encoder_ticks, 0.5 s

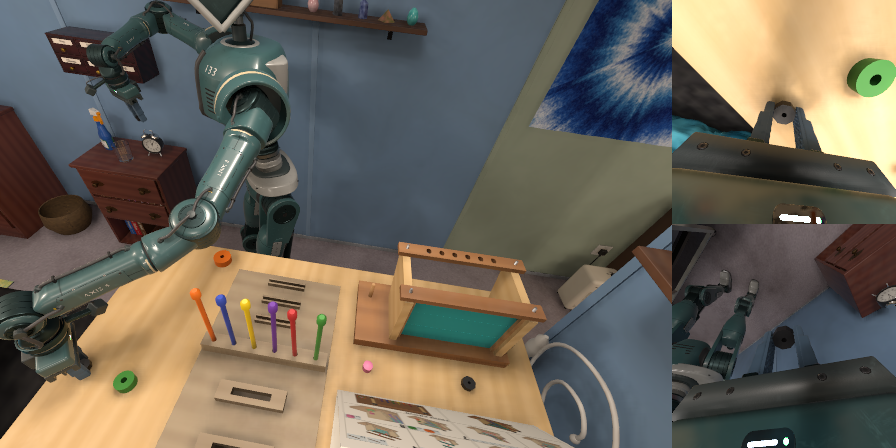R joints 111 58 -115 117 -79 90 24, 365 -271 179, -17 -11 -98, 52 -85 1, 27. L joints 55 50 -50 45 67 -82 1, 516 534 14, 0 0 -100, -21 98 0, 27. Torso joints 506. Base. Camera 186 960 719, -35 -64 -69, -91 40 9
3314,2709,739,3384,1152,3069,2324,27,2670,2617,1483,2556,2806,1111,2056,27,506,0,0,2048

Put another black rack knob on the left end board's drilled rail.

3314,2709,739,3385,1152,3069,2324,0,2679,2646,1489,2620,2800,1077,2086,0,506,0,0,2048
